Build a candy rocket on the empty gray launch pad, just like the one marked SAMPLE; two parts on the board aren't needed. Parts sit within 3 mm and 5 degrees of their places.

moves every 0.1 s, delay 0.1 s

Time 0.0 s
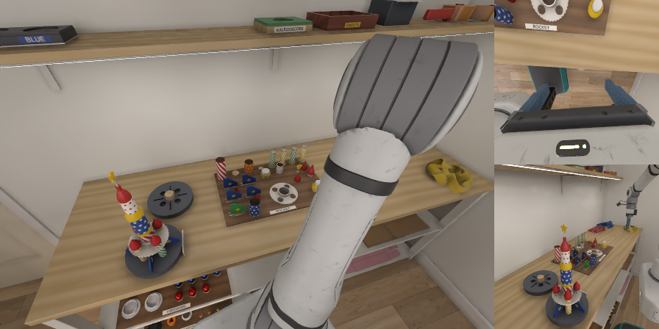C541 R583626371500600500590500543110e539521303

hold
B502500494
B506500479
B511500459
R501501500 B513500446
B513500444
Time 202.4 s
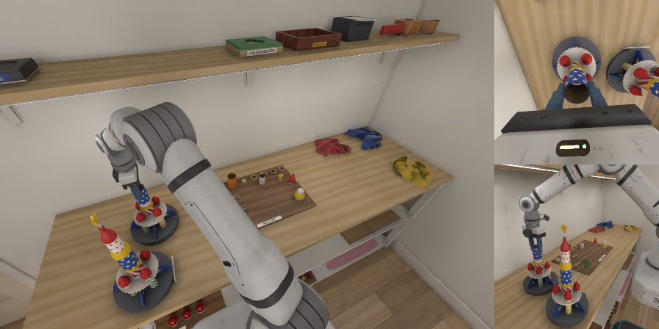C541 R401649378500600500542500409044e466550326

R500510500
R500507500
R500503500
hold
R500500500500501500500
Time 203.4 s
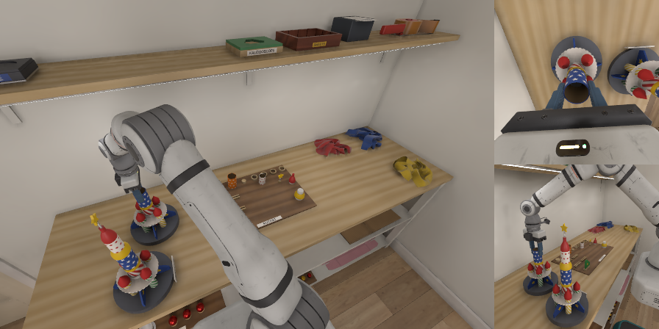C541 R401653378500600500541500409044e465551326

R500500500
R500498500
R500491500
R500482500
R501475500
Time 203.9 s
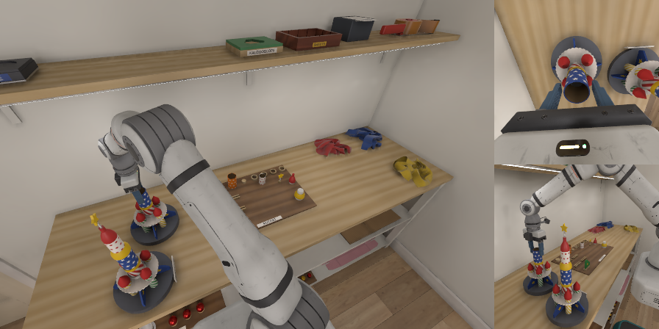C541 R401652378500600500541500409059e466551326

R503472500
R511476502
R520484504500500500490
R534495507
R545504510
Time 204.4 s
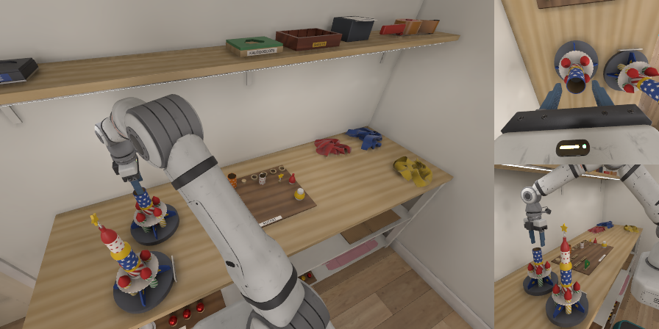C541 R405640379500600500541500409056e471545324

R551509512
R552511512
R552511511
R552511511
R553510511
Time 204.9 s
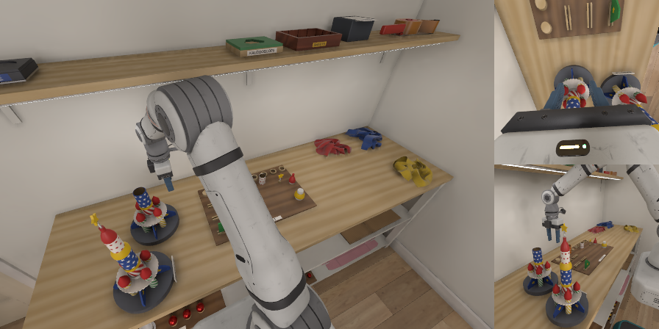C541 R431644385500600500541500409049e484538325

R553511511
R552510512
R552510512500499500500
R552511511
R552511511
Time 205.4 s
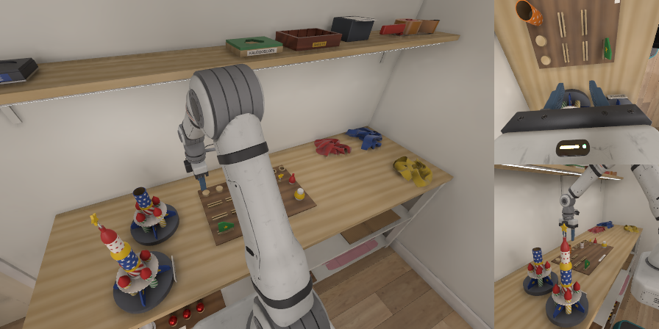C541 R459650392499600500542500409049e496535328

R552510512
R553510512
R553511512
R552511511
R552511511
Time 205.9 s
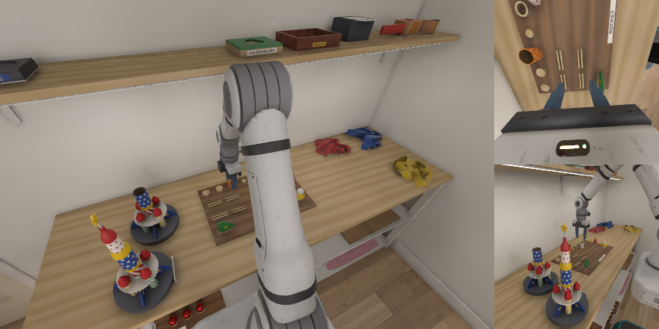C541 R487656399499600500542500409049e508535333

R552511511
R552511511
R552510512
R553510512
R553511512
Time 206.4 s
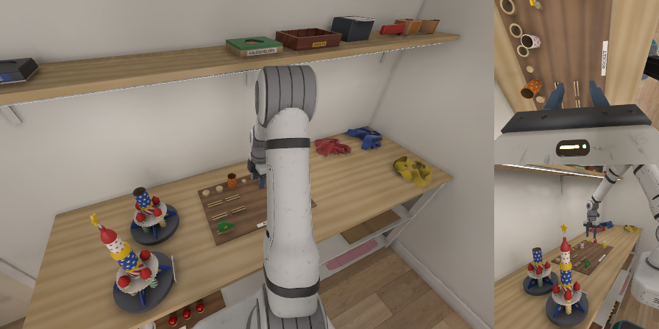C541 R515662406499600500542500409049e520538340

R552511512
R552511511
R552510511
R552510512
R549512511
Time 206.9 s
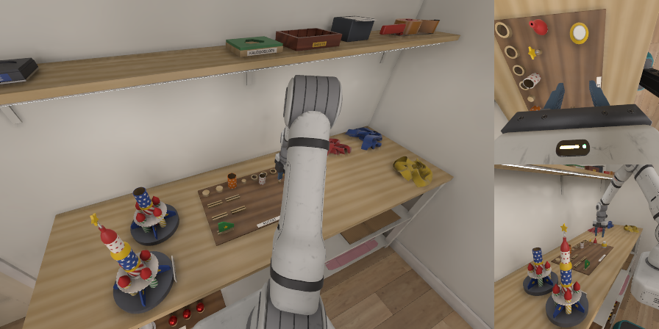C541 R543668413499600500542500409049e534545346

R545515510
R534519507
R521522505
R509518503
R503512501
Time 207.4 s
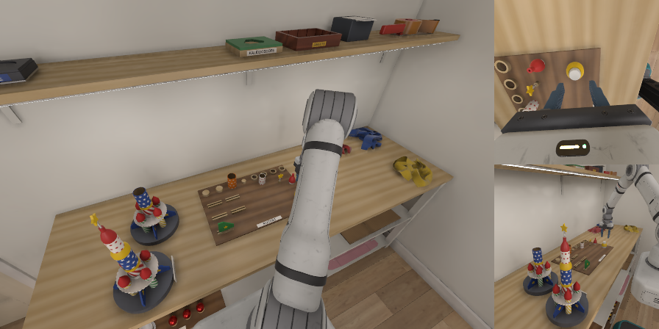C541 R563677418499600500542500409049e546554353

R501506499
hold
hold
hold
hold
R499506502
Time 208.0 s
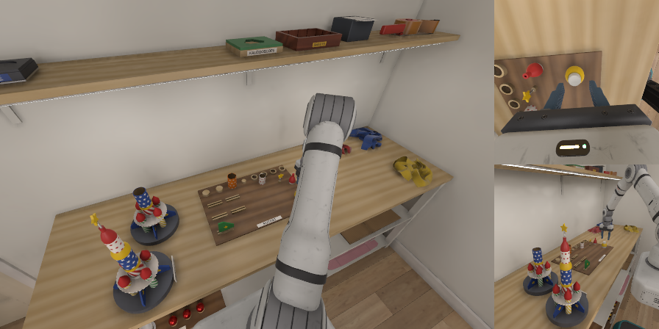C541 R564680418500600500542500409049e546556354

R499513503500499500500
R499518503
R499519502
R499515501
R500509500
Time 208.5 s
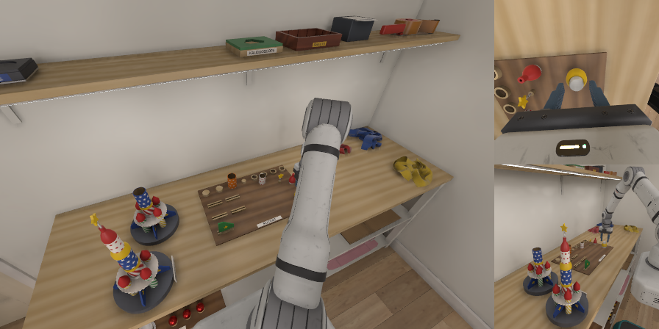C541 R564687419500600500543500410049e547561358

R500503500
hold
R500500500500500500474
hold
hold
R500500499
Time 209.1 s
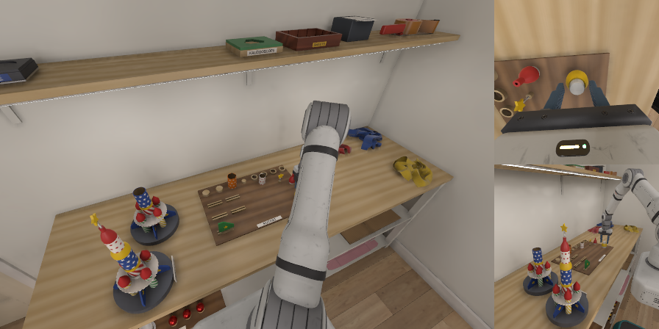C541 R564689420500600500543500410049e547562359

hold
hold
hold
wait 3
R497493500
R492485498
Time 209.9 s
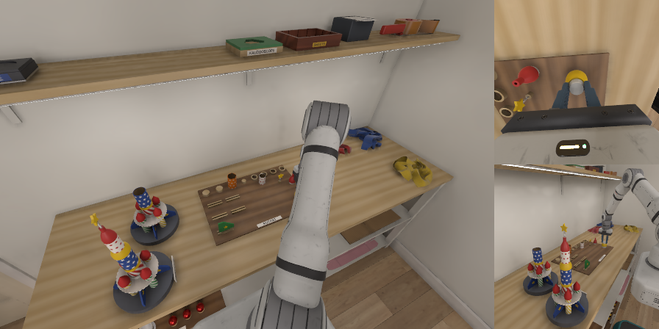C541 R564689419500600500543500410028e547562359

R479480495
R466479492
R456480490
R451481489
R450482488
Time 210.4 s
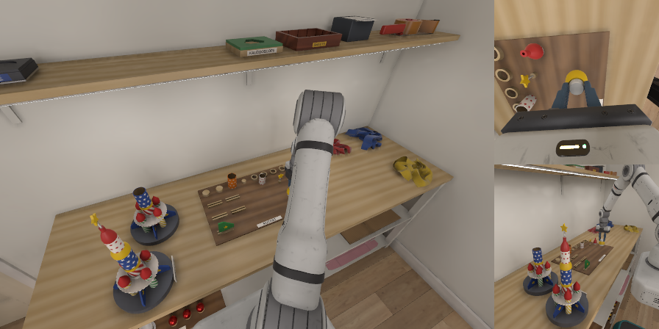C541 R551680416500600500543500410029e539553354

R450482488
R450482488
R450482488
R450482488
R450482489
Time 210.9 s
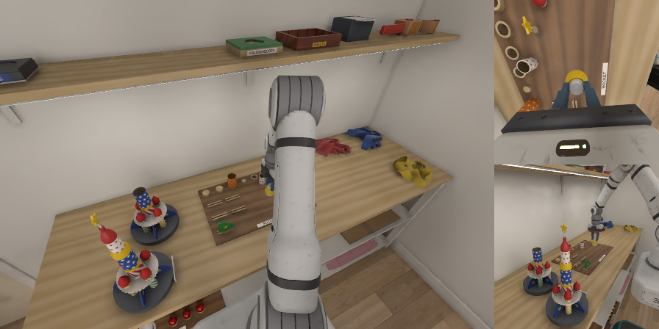C541 R524670409500600500543500410028e524543346

R450482489
R450482488
R450482488
R450482489500501500500
R450483489
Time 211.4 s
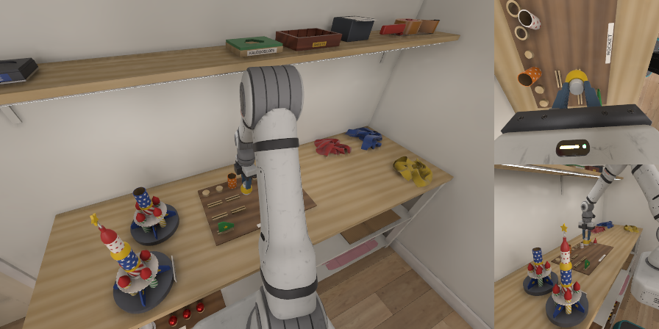C541 R497661402500600500543500410028e511537337

R450483489
R450482488
R450482488
R450482489
R450483488
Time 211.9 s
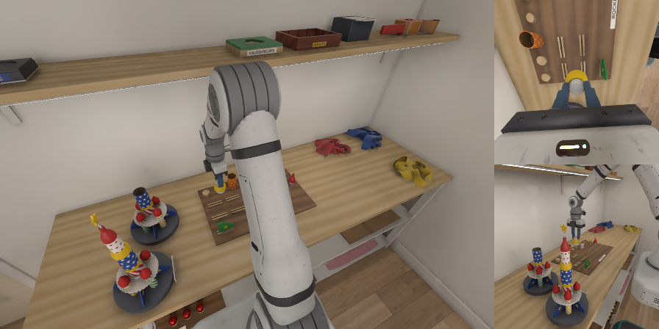C541 R470651395501600501542500409028e500534330

R450482488
R450482489
R450483489
R450483489
R450483488
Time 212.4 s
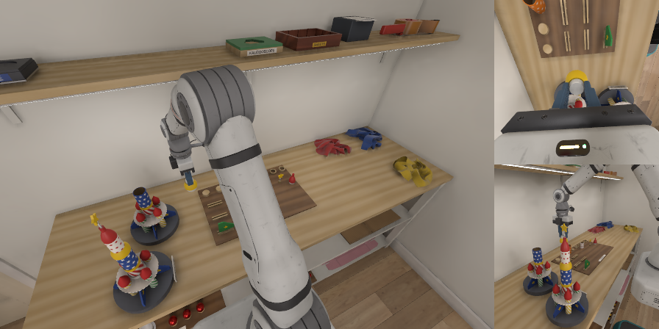C541 R443642389500600500542500409028e490535325

R450483488
R450483489
R450483489
R454485489
R459488490
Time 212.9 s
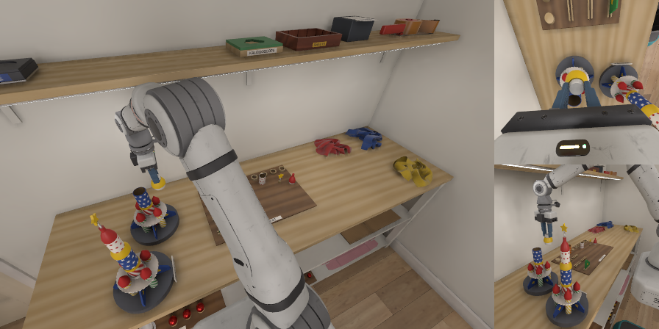C541 R416633382500600500542500409028e479539322

R467496493
R476503495
R488507497
R496508499
R500505500
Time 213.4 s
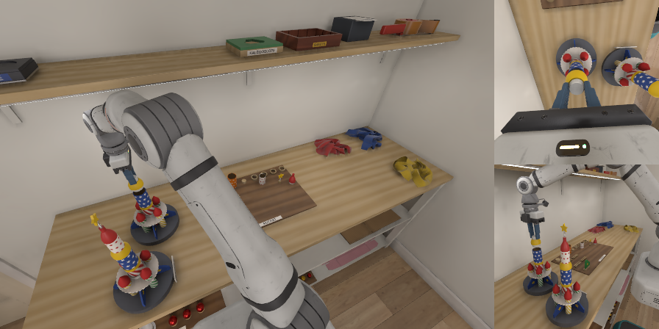C541 R401631378500600500542500409028e470545322

hold
hold
hold
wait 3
R500503500
R500505500
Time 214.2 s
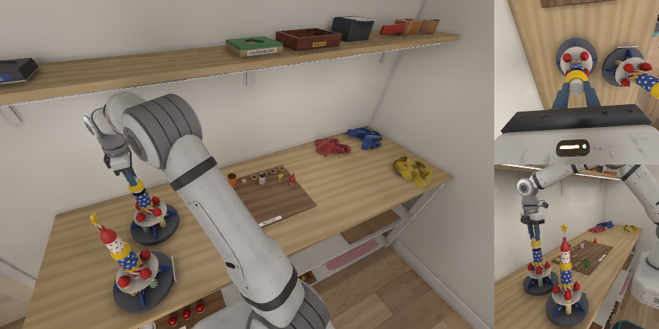C541 R401633378500600500542500409028e470545323

R500506500
R500506500
R500508500
R500509500
R500509500
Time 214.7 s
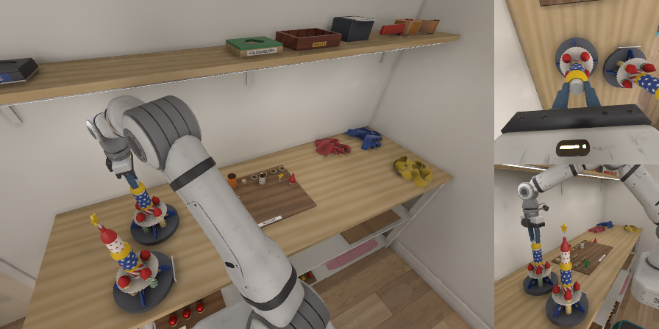C541 R401637378500600500542500409028e469546323

R500507500
R500504500
hold
hold
R501501500500501500514
hold
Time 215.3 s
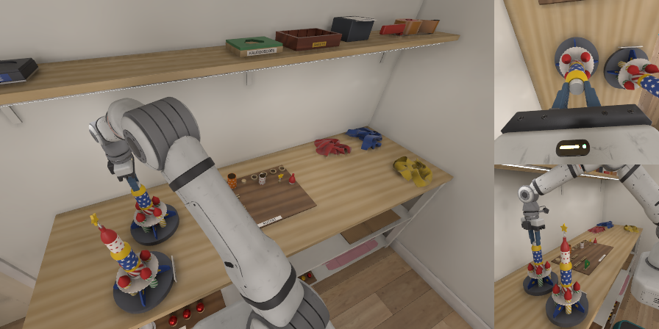C541 R401639378500600500542500409028e469547324

hold
R500500500
hold
R500499499
R500495499
R500486500
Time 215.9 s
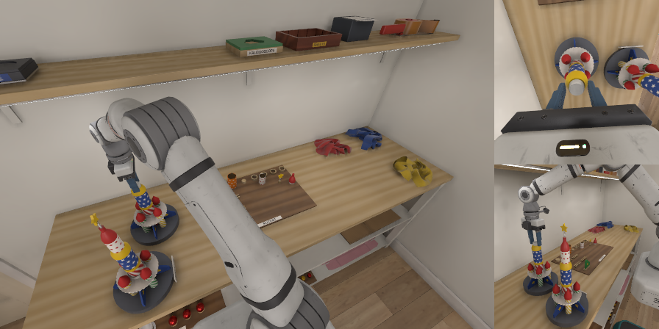C541 R401639378500600500541500409043e469547324

R502479501500499500500
R507478503500498500500
R516485508501495499500
R526496514501492498500
R536507519501490498511
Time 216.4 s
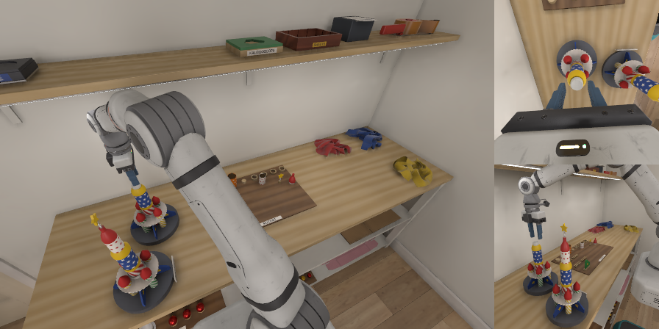C541 R404631380500600501545501411043e472543323

R543515522501488498500
R546517523501487498500
R547518524502486497500
R547518524502486497500
R546518524502487498500
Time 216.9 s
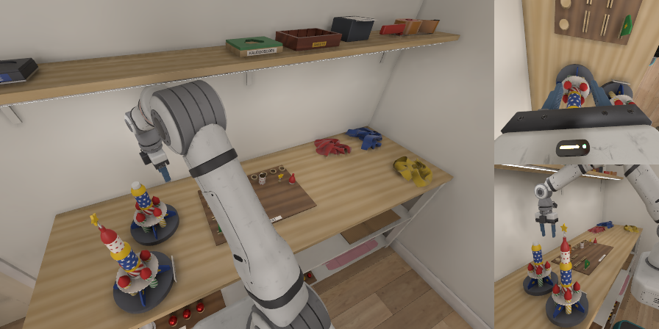C541 R426638392504600504564500423054e481541327

R546517524502487498500
R546517524502487497500
R546518524503487498500
R546518524503486498500
R546517524503486498500
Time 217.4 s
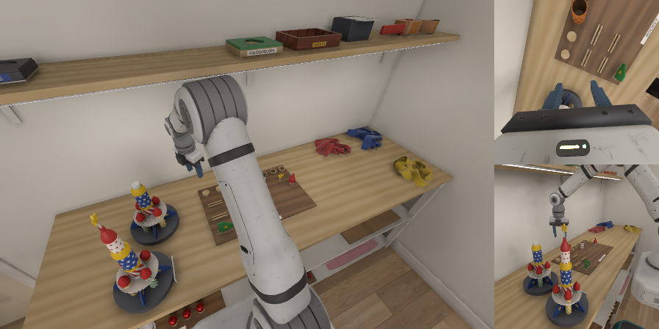C541 R451648405506599509581500441054e490540333

R546518524502487498500
R546518524502487498500
R546518524503487499500
R546517524503486499500
R546518524503486499500
